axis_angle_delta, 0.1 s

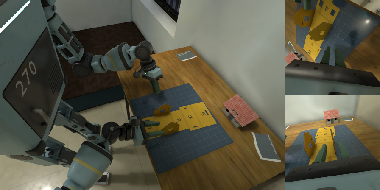R 453 -57 825, 94 18 -28, 22 -97 12, 37. L 463 137 844, 29 -38 -88, -47 74 -47, 16. Base. Camera 363 -324 1416, 4 61 -79, 100 -6 1

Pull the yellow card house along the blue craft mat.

right position: 0.2 -0.1 0.1; rotation: -0.09 -1.00 0.00 0.5
left position: -0.6 0.2 -0.1; rotation: -0.53 0.25 0.81 24.6; gripper: 0.9
base: 0.0 0.0 0.0
